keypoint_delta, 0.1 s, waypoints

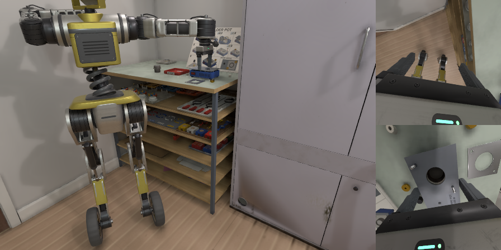R 94 245 1382, 0 100 0, -59 0 -81, 98. L -542 153 1424, 0 100 0, 94 0 35, 110. Base. Camera 1156, -1 41 91, 100 3 0

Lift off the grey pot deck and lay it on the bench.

R499464499495499494509500509 L500499500 B500500500
